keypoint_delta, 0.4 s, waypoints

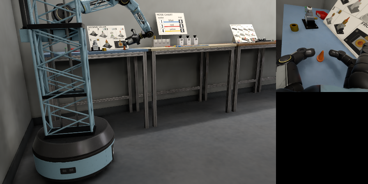R -140 6 2111, -91 38 17, 12 -15 98, 40, tips 0 -33 158, 30 124 157, 0 31 160, -30 124 157. Base. Camera 922, -1 24 97, 100 4 0

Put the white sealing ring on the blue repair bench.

R499457508506509476496508486t500500500i500500500m500500500r500500500 B500500500
